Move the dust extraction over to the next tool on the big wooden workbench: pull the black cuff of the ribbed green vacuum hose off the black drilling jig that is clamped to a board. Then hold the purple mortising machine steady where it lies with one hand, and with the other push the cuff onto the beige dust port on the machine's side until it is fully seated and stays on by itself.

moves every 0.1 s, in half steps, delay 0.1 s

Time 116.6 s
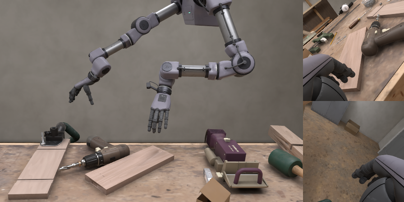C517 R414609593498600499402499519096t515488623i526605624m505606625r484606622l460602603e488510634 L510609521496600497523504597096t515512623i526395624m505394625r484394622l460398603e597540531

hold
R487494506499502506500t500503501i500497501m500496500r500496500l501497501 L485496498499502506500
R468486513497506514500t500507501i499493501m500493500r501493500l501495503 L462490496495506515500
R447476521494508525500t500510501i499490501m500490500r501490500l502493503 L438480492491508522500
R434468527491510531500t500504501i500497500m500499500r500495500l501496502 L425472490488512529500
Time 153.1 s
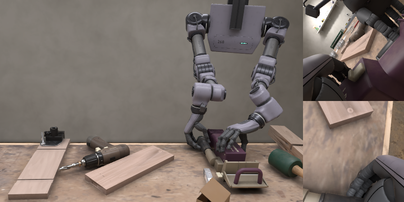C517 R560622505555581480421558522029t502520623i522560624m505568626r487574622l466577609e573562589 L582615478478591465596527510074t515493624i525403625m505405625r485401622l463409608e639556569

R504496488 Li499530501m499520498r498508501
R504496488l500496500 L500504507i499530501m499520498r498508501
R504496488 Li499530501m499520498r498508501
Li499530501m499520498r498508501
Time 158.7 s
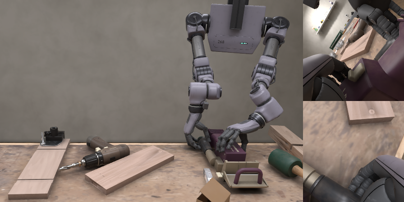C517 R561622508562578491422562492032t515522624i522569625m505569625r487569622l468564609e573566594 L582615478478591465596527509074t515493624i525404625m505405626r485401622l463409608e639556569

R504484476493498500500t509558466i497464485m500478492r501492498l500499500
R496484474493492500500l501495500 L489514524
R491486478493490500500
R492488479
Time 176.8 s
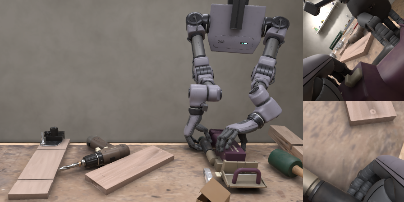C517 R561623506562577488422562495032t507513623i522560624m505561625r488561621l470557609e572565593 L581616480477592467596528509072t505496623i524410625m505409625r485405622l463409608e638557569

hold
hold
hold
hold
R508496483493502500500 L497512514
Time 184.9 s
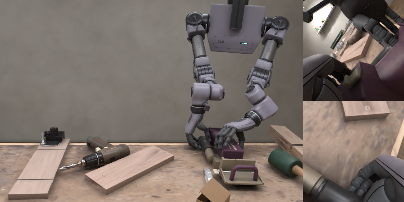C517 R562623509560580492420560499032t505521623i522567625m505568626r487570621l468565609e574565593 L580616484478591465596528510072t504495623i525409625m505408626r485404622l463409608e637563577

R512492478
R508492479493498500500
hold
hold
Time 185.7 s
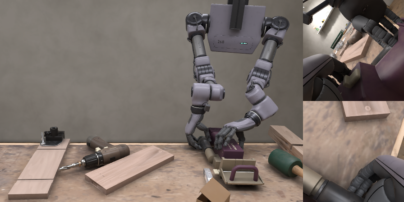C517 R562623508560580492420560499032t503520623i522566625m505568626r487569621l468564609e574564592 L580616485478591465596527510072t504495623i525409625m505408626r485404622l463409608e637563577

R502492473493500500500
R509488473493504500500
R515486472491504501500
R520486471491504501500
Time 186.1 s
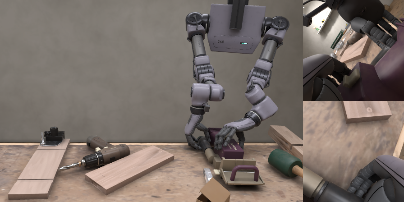C517 R562623507560580492420560500032t502520623i522565625m505567625r487569621l468565609e573563591 L580616485478591464596527510072t504495623i525409625m505408626r485404622l463409608e637563577

R515488472492500498500
R511490472t521563465m500480492l500497500
R509490473
R509490473490500499500
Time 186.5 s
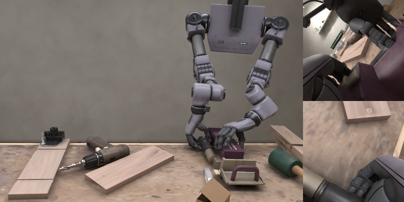C517 R562623507559580492420560500031t501520622i522566625m505567626r487569621l468565609e573563591 L580616485478591464596527510072t503495623i525409625m505408626r485404622l463409608e637563577

hold
L496514524
hold
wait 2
R505492473
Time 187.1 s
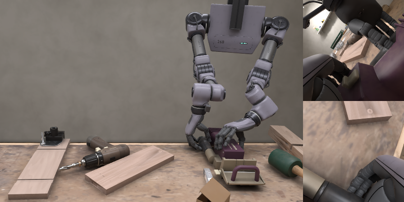C517 R562623506559580492420559500031t501520622i522566625m505567626r487569621l468565609e573562590 L581616485478591464596527510072t503496623i525409626m505408626r485404622l463409608e637563577

R499494472492498498500 L495516527499512503500
R498494471
R498492471491498501500 L496516528
R505490473491500501500
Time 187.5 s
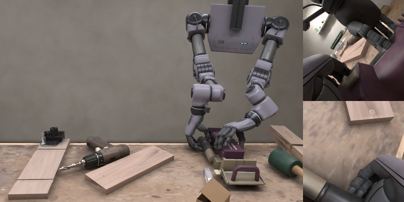C517 R562623505560580493420560500031t498519622i522565625m505566626r487568621l468566609e572561589 L581616485478591464596527510072t503495623i525409625m505408626r485404622l463409608e637563577

R510488475491502501500
R515488474
R516488473490502499500
R512488474
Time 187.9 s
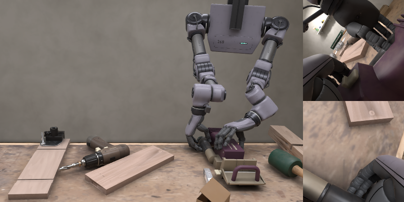C517 R562623504559580492419559501031t497520621i522565625m505566626r487569621l468567610e572560588 L581616485478591464596527510072t503495623i525409625m505408626r485405622l463409608e637563577

R510490475490498499500 Lt517434476i498530499r501509500
hold
R510490475
hold
hold
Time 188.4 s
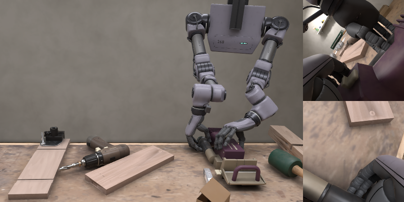C517 R562623504559580492419559500031t496520621i522565625m505566626r487569621l468567610e572560588 L581616485478591464596527510072t502496623i525409625m505409626r485405622l463409608e637563578

R506494491494500499500 L499506513498506501500
R503500505500498500500 L500498500498500501500
R502502511 L501498497
R501502516502500499500 L501498494
R501504516502500499500
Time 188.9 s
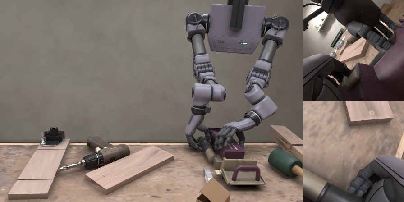C517 R562623505559580493419559500031t499519622i522565625m505566626r487568621l468566610e573561589 L581616485479591465596527511071t502496623i525409625m505409625r485405621l463409608e637563578

hold
L501498494499498503500
hold
Rt521564465i497468485 Lt516434476i498529499r501510501
hold
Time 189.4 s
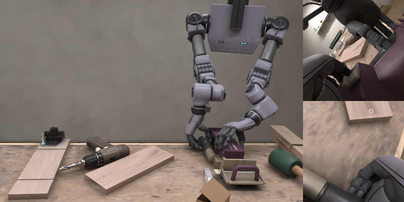C517 R562623506560580492420560500032t500519622i522565625m505566626r487568621l468565610e573562590 L581616485478591465596526509071t503496623i525409625m505409625r485405621l463409608e637563577

hold
hold
hold
Rt520564466
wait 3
R500502507t512544486i498480492m500488495r500496499l501498500 L500498496499498503500t509456493i499517501m500509500r501505500
R502500503500498500500t502508499i500496499m500498499r500499500l500499500 L501496497t501493501i500503501m500502500r500501500
R501500502t500499500i500501500m500501500r500501500l500501500 L501498497500498500500t500501500i500500501m500499500r500499500
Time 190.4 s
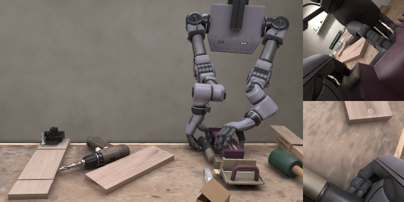C517 R562623506559580493420559501032t499519622i522566625m505567626r487569621l468566610e573562590 L581616485478591465596526509072t503496623i525409626m505409626r485405622l463409608e637563577

R501500502499498498500 Li500501500l500499500
R501498502t500499500r500501500l500501500 Lt500499500i500501500m500499500r500499500l500498499
R498496501t500499500i500500499m500501500r500501500l500501500 L502498499t500499500i500501500m500499500r500498500
R494492501t499495499i500503499m500503499r500504500l499504500 L502490499t500503500i500497500m500496500r500496500l499497499
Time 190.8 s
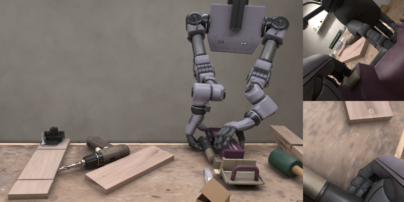C517 R562622506560580493420560499036t500518622i522568626m505569626r487570621l468567610e573562590 L581616485479591465596526509077t503499623i525407626m505407626r485404622l462408608e637563577

R489484502t506495501i501507500m500507499r499508500l498508500 L503482498t506508501i501492500m500491500r499493500l498493497
R478472502t512496502i501510500m500509499r499510500l498510500 L507468496499506503500t509510501i501490499m500490500r499492500l498492497
R466458502t512499502r499509500l498508500 L513452494500512504500t509509500i501491498m500490499l498492496
R452440499t508501501r500505500 L532430494502510503500t506506499i500496499
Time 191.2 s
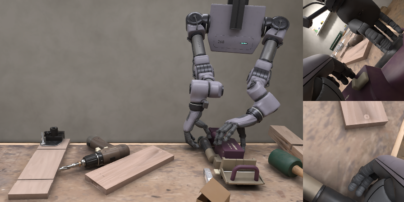C517 R559618507560580493420560499049t508513623i523576625m505577625r486579621l466576610e572562590 L582610485477591465596527507096t509508624i526397625m505398626r484395622l461402605e637563577

R446432496t504502501i500501500r500501500 L552420500t504503500m500497500r500499500
R439428496t503502500r500498500 L570426517
R441430497 L577440532500500500500
R450440496t501501500r500497500 L569456539
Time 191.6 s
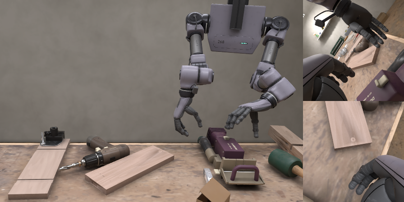C517 R547603506560580492420560499049t514515624i523579625m505579625r486581621l465579610e565561588 L594594486475591466596528504096t514513623i526394624m505393625r484394622l460398603e642566578

R464456495 L549472537
R476474496 L529486524
hold
hold
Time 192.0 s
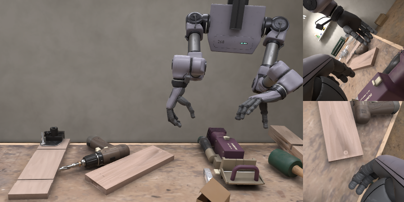C517 R540595505560580493420560499049t515515624i523578625m505579625r486579621l465579610e559557585 L603589493475590466596528504096t515512623i526395624m505393625r484394622l460398603e648572584

hold
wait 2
R501500497
R500498496
hold
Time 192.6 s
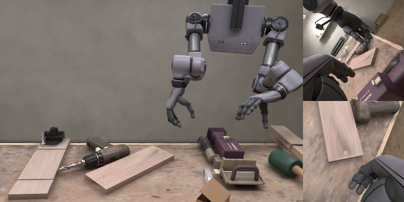C517 R540595505560580493420560499049t515515624i523578625m505579625r486579621l465579610e559557585 L603589493475591466596528504096t515512623i526395624m505393625r484394622l460398603e648572584

hold
hold
hold
hold
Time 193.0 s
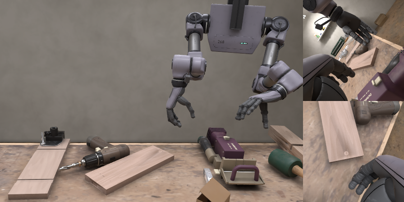C517 R540595505560580493420560499049t515515624i523578625m505579625r486579621l465579610e559557585 L603589493475591466596528504096t515512623i526395624m505393625r484394622l460398603e648572584

hold
hold
hold
hold
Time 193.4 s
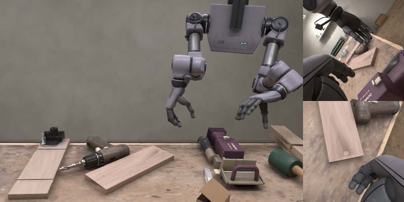C517 R540595505560580493420560499049t515515624i523578625m505579625r486579621l465579610e559557585 L603589493475591466596528504096t515512623i526395624m505393625r484394622l460398603e648572584

done
